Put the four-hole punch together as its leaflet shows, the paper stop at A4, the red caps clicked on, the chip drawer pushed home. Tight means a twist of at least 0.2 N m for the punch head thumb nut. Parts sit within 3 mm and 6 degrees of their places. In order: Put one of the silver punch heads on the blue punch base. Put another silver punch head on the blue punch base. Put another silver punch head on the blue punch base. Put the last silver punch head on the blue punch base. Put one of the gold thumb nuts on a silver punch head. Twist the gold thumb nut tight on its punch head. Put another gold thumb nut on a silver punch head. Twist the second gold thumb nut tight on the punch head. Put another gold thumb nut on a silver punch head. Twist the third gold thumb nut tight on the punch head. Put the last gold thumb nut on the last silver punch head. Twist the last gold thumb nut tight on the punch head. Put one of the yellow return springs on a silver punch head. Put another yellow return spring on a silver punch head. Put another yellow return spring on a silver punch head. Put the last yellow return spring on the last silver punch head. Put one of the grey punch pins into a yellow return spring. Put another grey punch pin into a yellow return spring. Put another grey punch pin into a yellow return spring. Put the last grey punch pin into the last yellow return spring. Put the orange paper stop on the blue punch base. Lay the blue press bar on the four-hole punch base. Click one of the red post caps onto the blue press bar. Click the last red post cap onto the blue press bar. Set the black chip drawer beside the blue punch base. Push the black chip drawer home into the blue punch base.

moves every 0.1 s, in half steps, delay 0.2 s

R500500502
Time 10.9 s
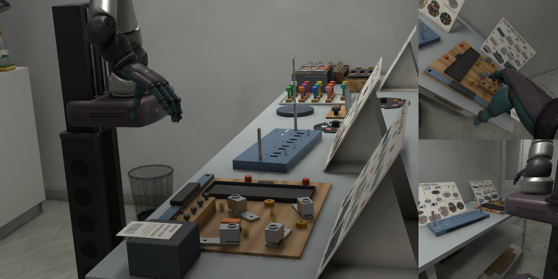C514 R462579631500600500595500469096t515488623i521606624m504606625r487607622l472604602e431475707

hold
Ri501500500r500489501l500498501
Ri502500500m501500500r500458494l502476507
Ri502500500m502500500r502437467l506446496
Rm502500500r503450448l507439468
Rl505462455
Rl501489465
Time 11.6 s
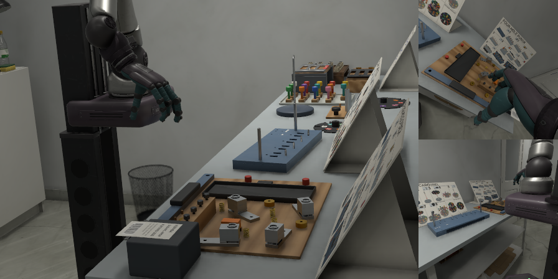C514 R462579631500600500595500469096t515488623i523605624m505606625r488562613l474576609e431475707

Rl500500486
Rr500500495l501500495
Rl501501496 B498495504
Rr500501497l500501497 B492484515
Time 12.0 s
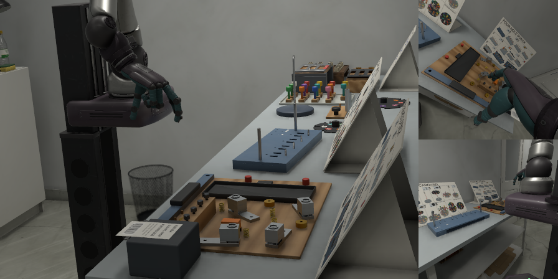C514 R462579631500600500595500469096t515488623i523606624m506606625r490540571l478538563e431475707

B485469529
B480459538
R493500494 B480458538
B484467531
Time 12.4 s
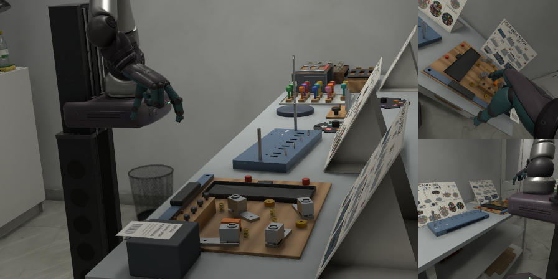C514 R462579629500600500596500473096t515488623i523606624m506606625r490540566l479539560e428475703

B492482517
hold
hold
hold
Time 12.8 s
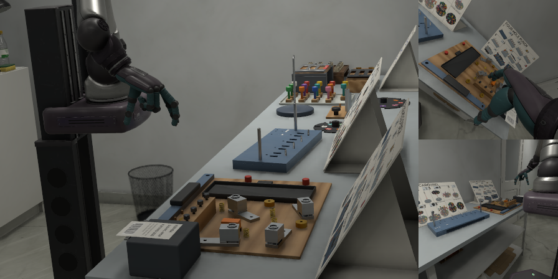C514 R460579620500600500598500481096t515488623i523606624m506606625r490540566l479539560e421475692

hold
hold
hold
hold
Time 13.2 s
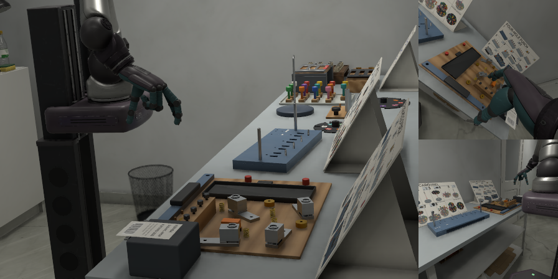C514 R461579622500600500598500481096t515488623i523606624m506606625r490540566l479539560e421475693

R515500497500506500500t500502501i500497501m500498500
R532500492500514500500t500512501i500485501m500488500
R562502484500526500500t500511501
R586502477500536500500t500513501i501489500m500488500
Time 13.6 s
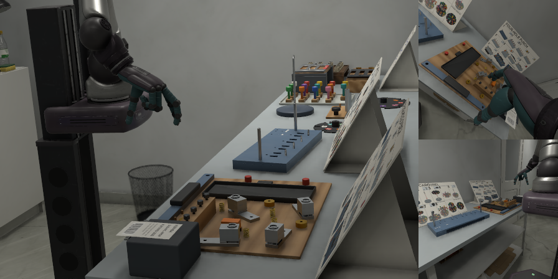C514 R461579621500600500598500480096t515488623i523605624m506606625r490540566l479539560e421475693

R612504470500546500500t500512500i501490500m500488500
R630504465498554500500t500512500i500489500m500488500
R640506464498558500500t500507500i500496500m500493500
R647506463498560500500t500508500i500497500m500496500r500500499
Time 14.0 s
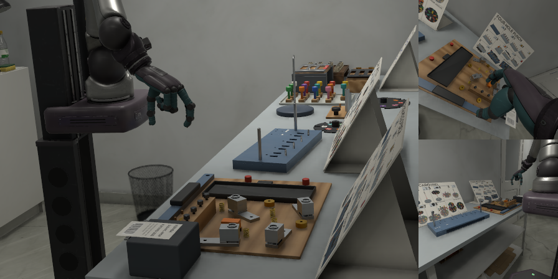C514 R474580618500600501593501463070t515504625i524588626m506590625r490540566l479539560e425476692

R645504462498560500500t500503500i500498500m500496500
R645504462498560500500t500499500i500500499m500499500
R643504462498560500500t500510499i499494499m500493499r500500499l500500499
R645504460498562500500t500501500i500499500m500499500r500500501l501500500
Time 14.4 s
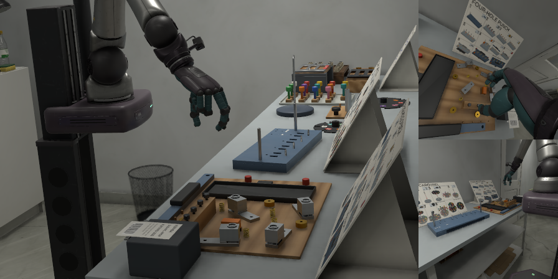C514 R497581611499600501576501435053t515514625i524581626m506582625r490540566l479539559e440479690

R645504460496562499500t500507499i500496500m500496499r500500499
R645504460496562501500t500496500i500502500m500502500r500500501l500500501
R636506465496556501500
R623512470498550502500
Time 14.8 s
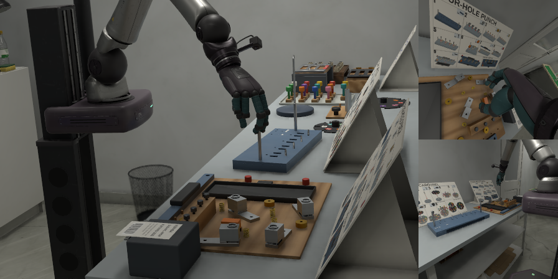C514 R521582604500600502549501413046t515518624i524578625m506578625r490540566l479539559e468489695

R592522478498540500500
R562528486498528500500
R530526492
R513518497
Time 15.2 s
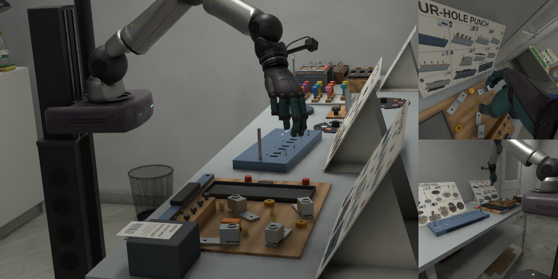C514 R543584599499600501521501402050t515515624i523579625m506579625r490540566l478539560e489508698

R502510498
R498506500
hold
hold
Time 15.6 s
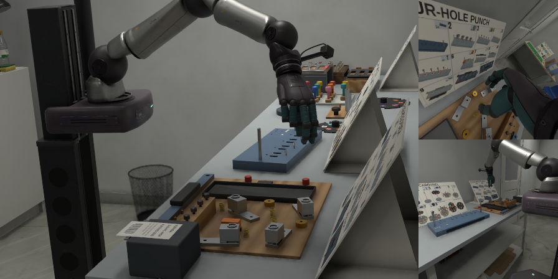C514 R547588598500600500514500401050t515515624i523579625m506579625r490540566l478539560e493515697

R498500502
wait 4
R496498501
hold
hold
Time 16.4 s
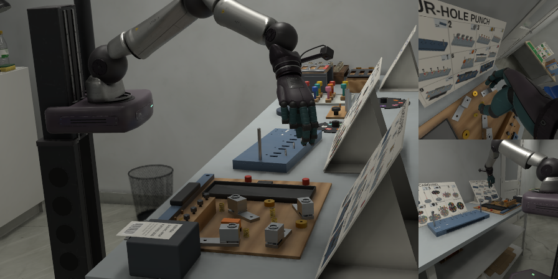C514 R547589598500600500515500401050t515515624i523579625m506579625r490540566l478539560e493515697

R498496502
hold
hold
hold
R498502502e505510503
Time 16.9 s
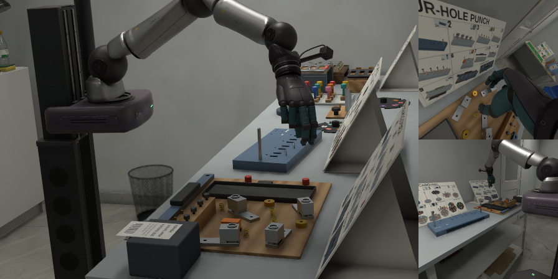C514 R546589598500600500515500401050t515515624i523579625m506579625r490540566l478539560e493515697

R498510502e505520503
R500526502e505534503
R498542502e502546500
R498556500e502556498
R498566502e502562498
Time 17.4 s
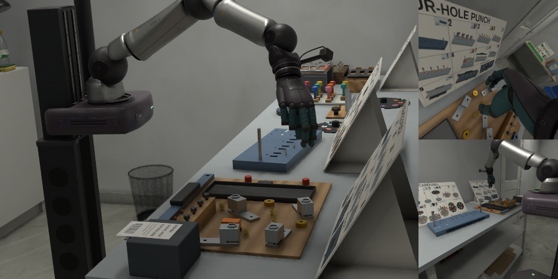C514 R546590598500600500515500401050t515515624i523579625m506579625r490540566l478539560e494517698

R498562500e502562498
R498560502e502560498
R498554500e502558498
R498552502e500556498
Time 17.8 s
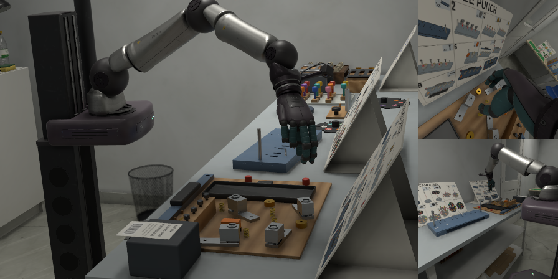C514 R546601598500600500515500401050t515515624i523579625m506579625r490540566l478539560e494526698

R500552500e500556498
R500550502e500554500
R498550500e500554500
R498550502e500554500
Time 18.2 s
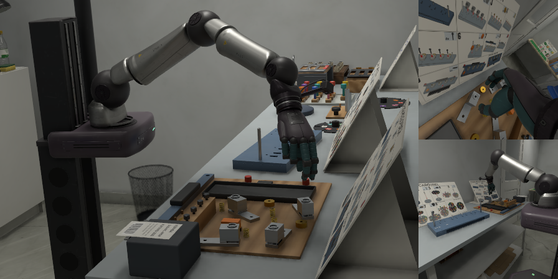C514 R546610598500600500515500401050t515515624i523579625m506579625r490540566l478539560e494535698

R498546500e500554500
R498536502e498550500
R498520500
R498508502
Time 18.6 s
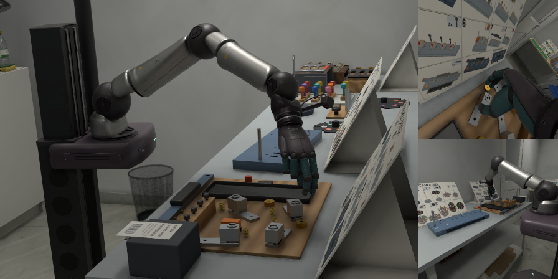C514 R546619598500600500515500401050t515515624i523579625m506579625r490540566l478539560e494544698

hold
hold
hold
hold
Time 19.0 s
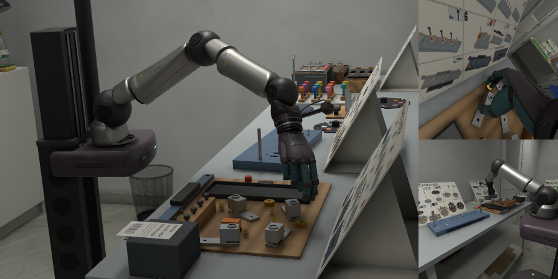C514 R546621598500600500515500401050t515515624i523579625m506579625r490540566l478539560e494548698

hold
R486494497500502498500
R473490492500504498500
R459490490500506498500
R455496489500506500500
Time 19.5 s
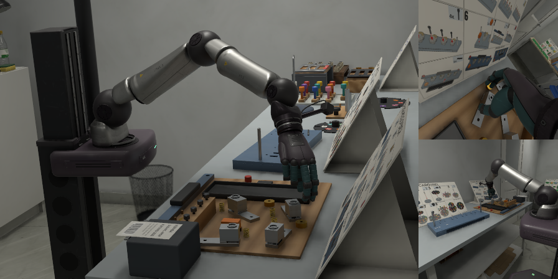C514 R546621598500600500514500401050t515515624i523579625m506579625r490540566l478539560e494548698

R467502491
R480508496
hold
R498506502
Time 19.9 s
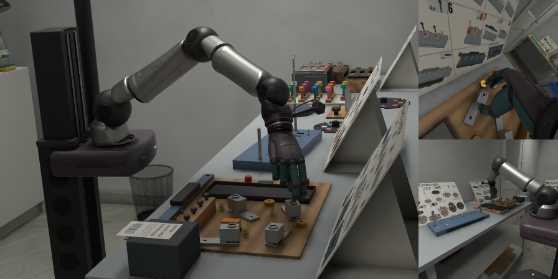C514 R540620596500600500511500401050t515515624i523579625m506579625r490540566l478539560e492545698

hold
hold
hold
hold
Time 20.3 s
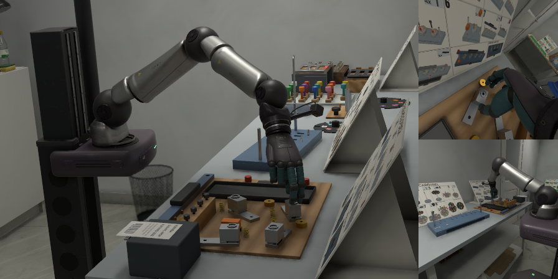C514 R539622596500600500511500401050t515515624i523579625m506579625r490540566l478539560e492545698

R498512502
R498526502
R499536504
R499536504
R499524504
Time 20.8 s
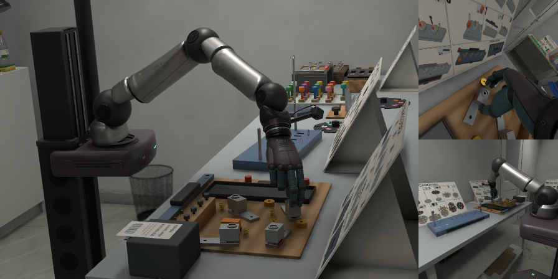C514 R539624596500600500511500401050t515515624i523579625m506579625r490540566l478539560e492546698

hold
hold
hold
hold
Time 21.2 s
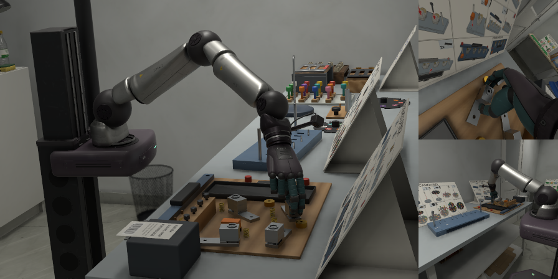C514 R539628596500600500511500401050t515515624i523579625m506579625r490540566l478539560e494548698

Rt500506500i500496500m500496500
hold
Ri500496500m500496500
Rt500504500i500496500m500496500
Rt500504500i500496500m500496500
Ri500496500m500496500
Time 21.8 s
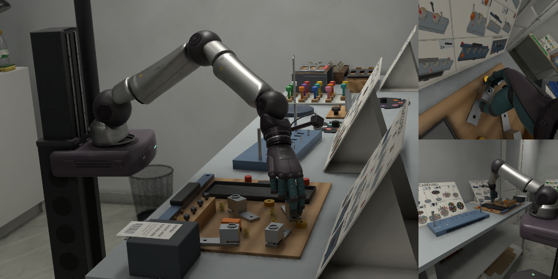C514 R539628596500600500511500401040t515520624i523575625m506575625r490540566l478539560e494548698

Rt500504499i500499500m500498500r500500499
Rt501516496i500494499m500494498r500500497l501501498
Rt502527492i499489497m500489496
Rt502529491i499487497m500487495r500500497l501500497
R498488500t502529491i499485497m500485495r500500497l500500497
R498470500
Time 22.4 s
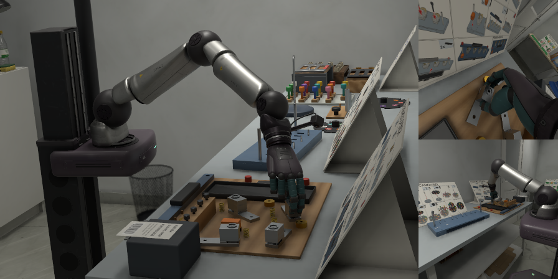C514 R539628596500600500511500401035t515523624i524573625m506573625r490540564l479540558e494548698

R498438500500498500500i498486497r500500497l500500498
R500404502t503529491r500500497l501501498
R499374514500486500500
R497358534500466500500m499486496r500501497l500501498
